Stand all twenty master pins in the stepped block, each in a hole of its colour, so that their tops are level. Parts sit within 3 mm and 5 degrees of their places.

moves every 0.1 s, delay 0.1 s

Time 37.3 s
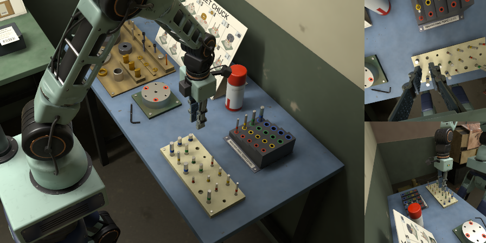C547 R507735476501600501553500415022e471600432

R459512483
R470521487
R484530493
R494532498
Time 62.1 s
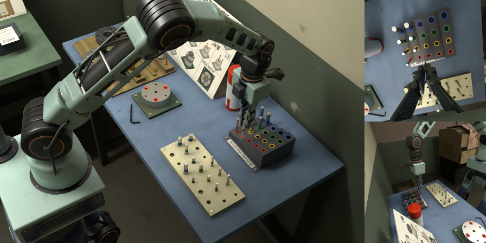C547 R546739480499600500553500415005e492618432

R501512508
R500508501
R500503500
hold
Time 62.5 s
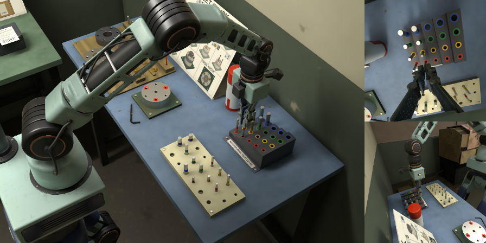C547 R546743484500600500553500415005e495622436

hold
R500501500
R500502500
R500504500
R500505500
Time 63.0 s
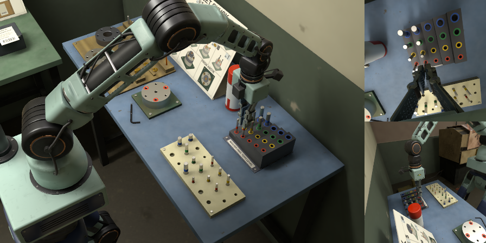C547 R546744484500600500553500415005e495622436

R500506500
R500506500
R500506500
R500505500
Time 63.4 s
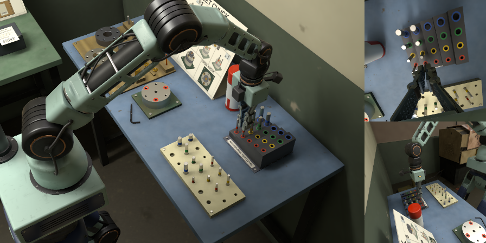C547 R546747484500600500553500415005e496623437

R500505500
R500504500
hold
hold
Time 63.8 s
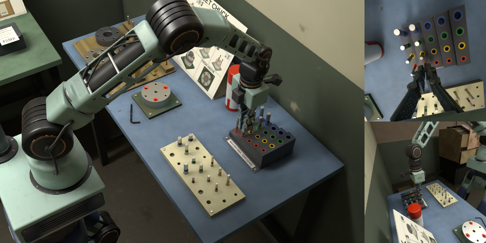C547 R546749484500600500553500415005e496624437

R500500500500500500516
hold
hold
hold
R500497500
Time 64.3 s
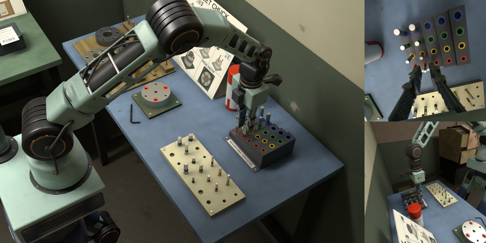C547 R546749484500600500553500415022e496624437

R500489500
R499481500
R496475497
R489475492
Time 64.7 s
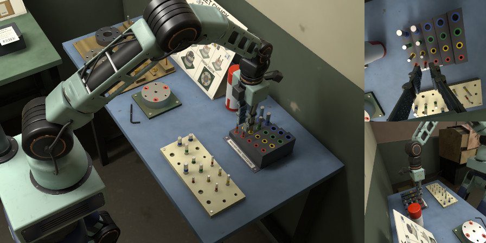C547 R546744484500600500553500415022e495622436

R476482483e482476484
R465491475
R459497471
R457500471
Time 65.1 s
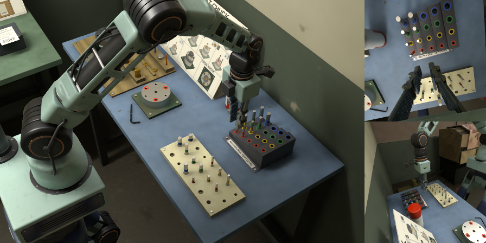C547 R537736477501600500553500415022e486611430

R457501470
R458502469
R457504469
R459508471
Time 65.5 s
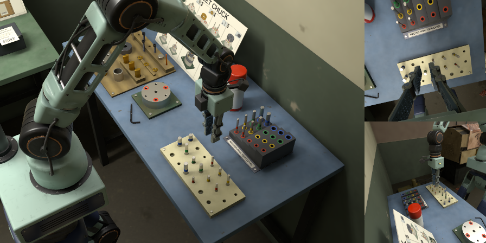C547 R518737463501600501553500415022e474601424

R466516476
R475524482
R486531491
R495532498
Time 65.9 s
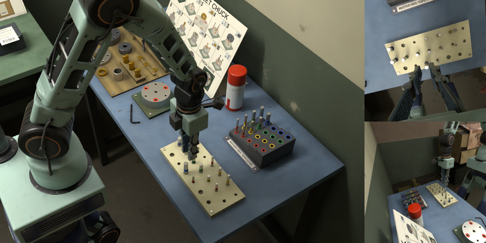C547 R503744453501600501553500415022e469598423

R499525500
R500515500
R500506500
hold
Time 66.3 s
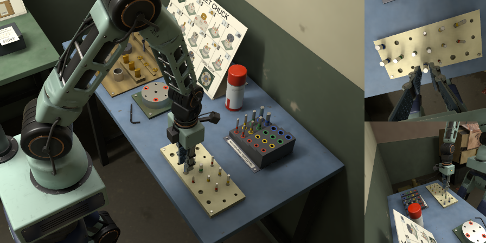C547 R501754452500600500553500415022e477604428

hold
hold
R500500500500500500478
hold
hold
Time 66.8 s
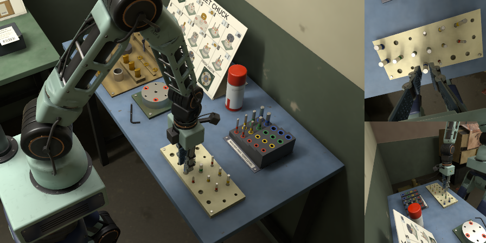C547 R501755452500600500553500415021e478604428

hold
hold
hold
R500497500
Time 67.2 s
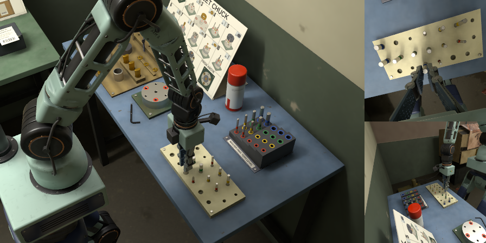C547 R501755452500600500553500415012e478604428

R500489500
R501479500e486489485
R503469501
R509466504
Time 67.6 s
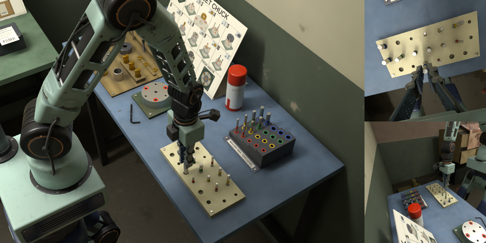C547 R501751452500600500553500415012e474601425

R522475512
R536486520
R544494524
R547497525
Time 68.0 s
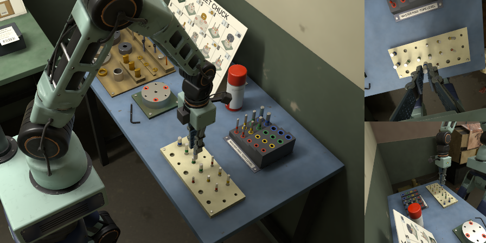C547 R511739457500600500553500415012e471599422

R548498526
R547499526
R548499526
R548499526e527527511
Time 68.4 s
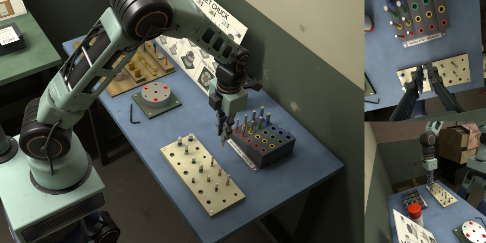C547 R531738469499600500553501415012e484608426

R548499526e526529511
R548500525
R548501526
R546503525
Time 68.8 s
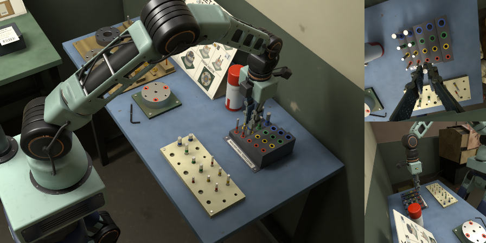C547 R550737479499600500553500415012e496622432

R540506521
R531510516
R518513509
R507512504
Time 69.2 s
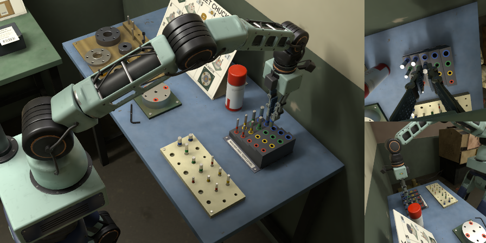C547 R569740490499600500553500415012e504639441

R502506501
hold
hold
R500500500
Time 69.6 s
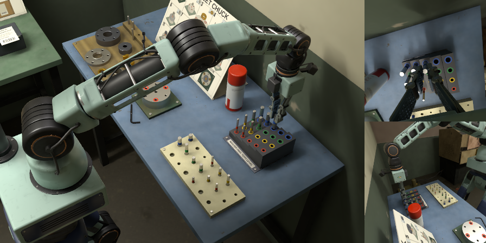C547 R571743491500600500553500415012e505642442

R500502500
R499504500
R499505500
R500505500
R500506500
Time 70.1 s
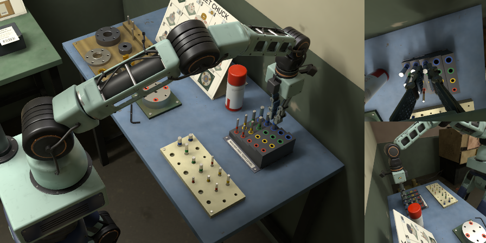C547 R571745491500600500553500415012e505642442

R500506500
R500505500
R500504500
R500503500
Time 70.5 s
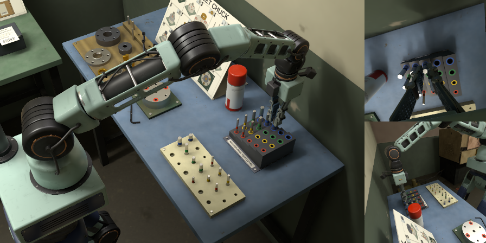C547 R571747490500600500553500416012e506644442

hold
hold
R500501500500500500510
hold
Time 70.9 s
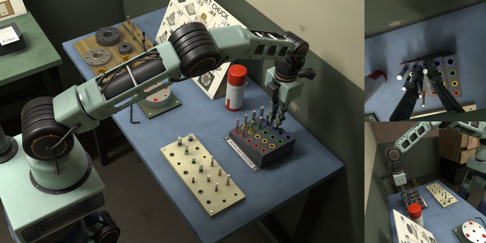C547 R571748491500600500553500416012e506644443

hold
hold
R500498500
R500490500
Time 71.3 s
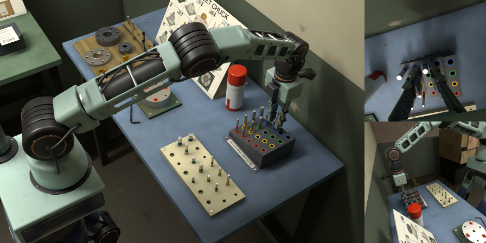C547 R571748490500600500553500416022e506644443

R499481500
R496473499
R490471497
R477477494
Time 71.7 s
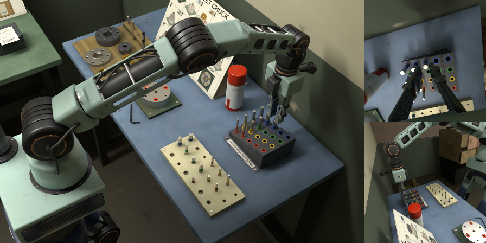C547 R570741490500600500553500415022e504640442

R464487490e483464484
R455495487e480463482
R451500486
R451503487
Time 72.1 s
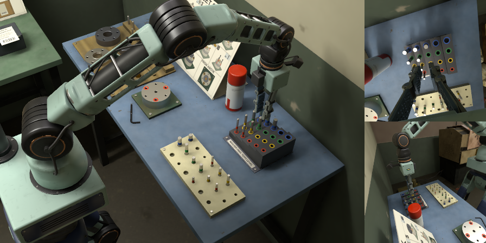C547 R556735486501600500553500415022e497624435

R451504487
R451504486
R451505486
R451505486
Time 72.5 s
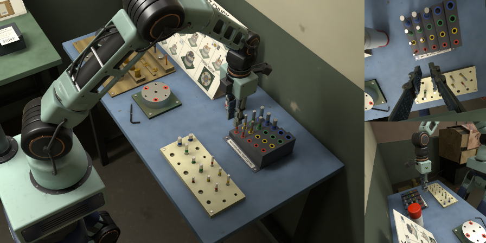C547 R535736480501600500553500415022e486611432

R451506486
R453506486
R455509487
R465513490
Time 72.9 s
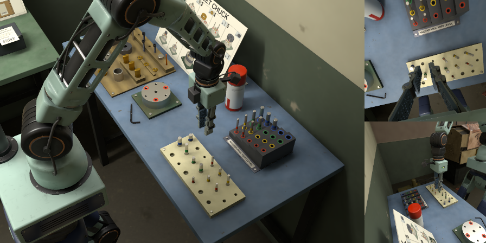C547 R513739473501600500553500415022e475602430

R476519493
R488527497e515511508
R496530500e521516511
R500525500e516514511
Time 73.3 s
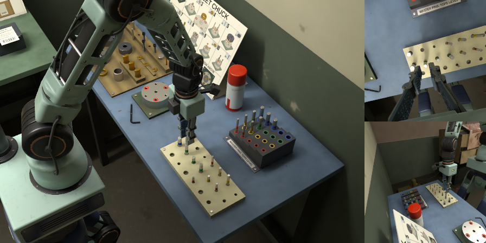C547 R502747470501600500553500415022e475603433

R500515500e509509508
R500507499e504504504
Re501501502
hold
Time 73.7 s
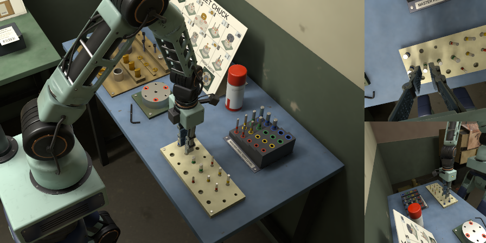C547 R502755470500600500553500415022e480607436

hold
R500500500500500500478
hold
hold
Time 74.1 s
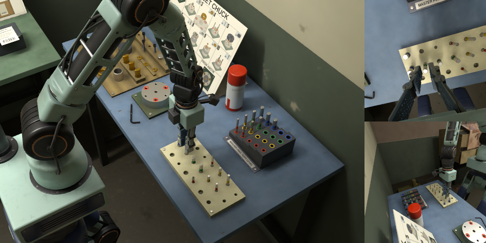C547 R502755470500600500553500415016e480607436

hold
hold
hold
R500498500
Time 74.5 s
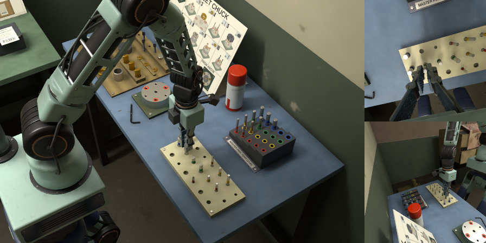C547 R502755470500600500553500415009e480607437

R500489500
R502479500
R506468501
R514462504
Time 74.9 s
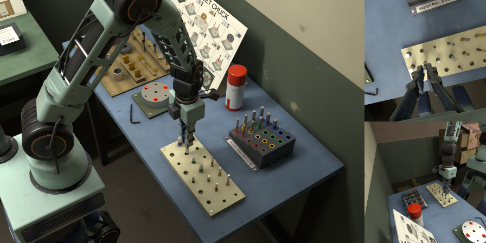C547 R503748470500600500553500415009e477604434

R529464507
R542473511
R550483513
R553490513
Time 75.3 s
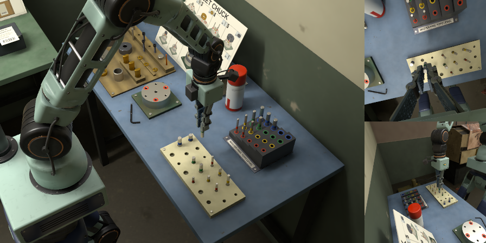C547 R517734474500600500553500415009e474602428

R553495513
R553497513
R553498513
R553499512
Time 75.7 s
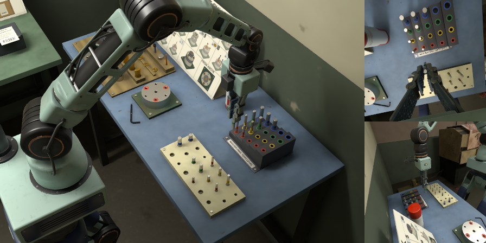C547 R540732480499600500553501415009e486611430

R552503513
R547509512e526536510
R534519508
R520525505
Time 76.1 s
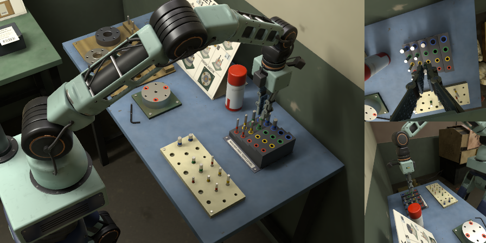C547 R561734485499600500553500415009e498626435

R509523503
R502516501
R500508500
hold
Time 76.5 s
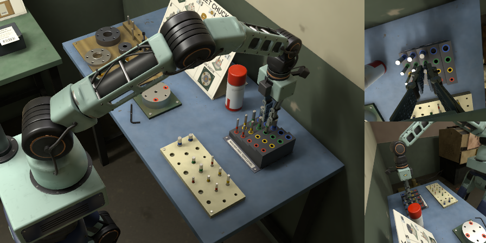C547 R564743486500600500553500415009e503634438

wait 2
R499501500
R499503500
R499505500
R500506500
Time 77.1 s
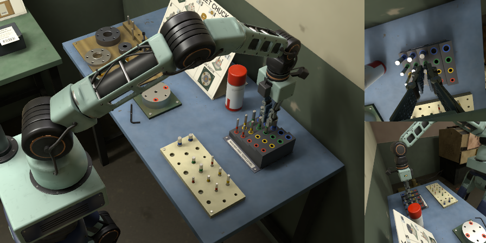C547 R564744486500600500553500415009e503634438

R500505500
R500505500
R500505500
R500506500
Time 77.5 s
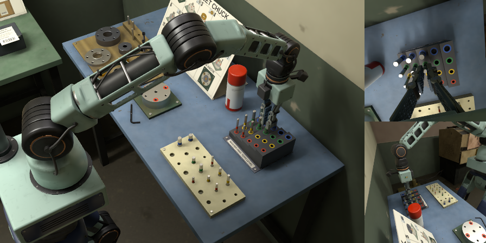C547 R564746486500600500553500415009e503636438

R500505500
hold
R500501500
hold
hold
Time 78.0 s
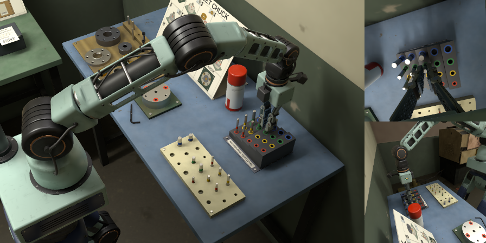C547 R564748486500600500553500415009e504637438

R500501500500500500513
hold
hold
hold
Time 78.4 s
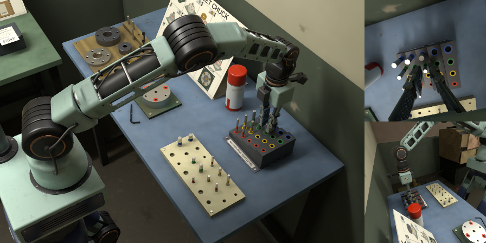C547 R564749486500600500553500415019e504637438

R500495500
R500486500
R499477499
R497472496
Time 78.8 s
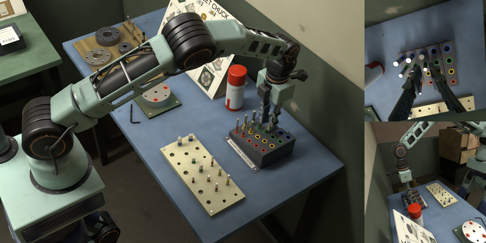C547 R564745486500600500553500415022e503635438

R490475486
R481485474
R474495465
R471501459e483472472
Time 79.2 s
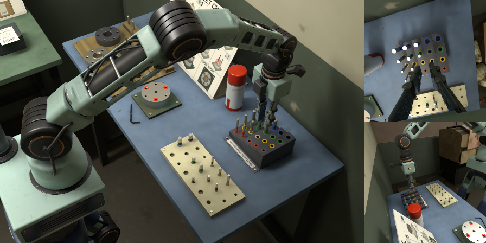C547 R558736478500600500553500415022e498625433

R469503458e483475473
R469504458e481478476
R469504458e480480478
R470505458e481482480
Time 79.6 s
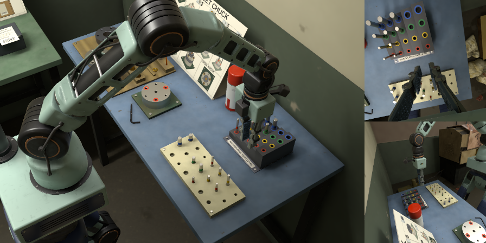C547 R545738459501600501553500415022e490613421

R472509461e485486483
R475516466e492493487
R483524477e502502493
R492530489e513511499
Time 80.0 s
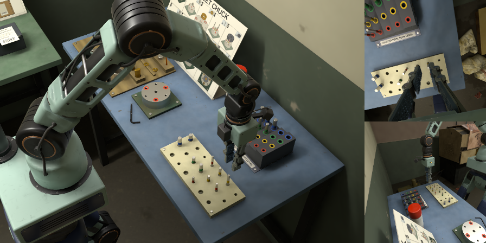C547 R533743443500600501553501415022e483607414

R498529497
R500523500
R500512501
R499504500
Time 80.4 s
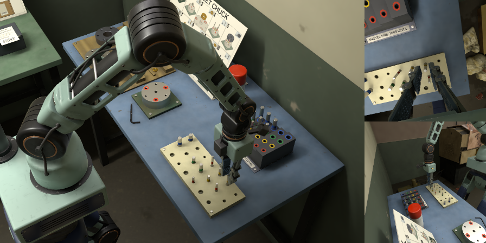C547 R532754441499600500553501415022e489612414

R500501500
hold
hold
R500499500500500500478
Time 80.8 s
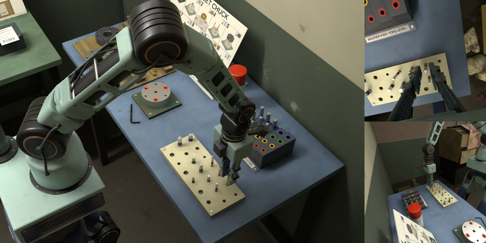C547 R532755442500600500553500415022e490613415

hold
R500500500
hold
hold
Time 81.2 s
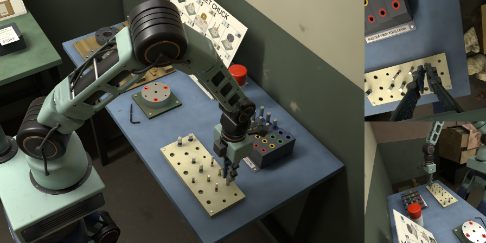C547 R532755441500600500553500415007e490613415

hold
R500495500
R500486500
R502476502
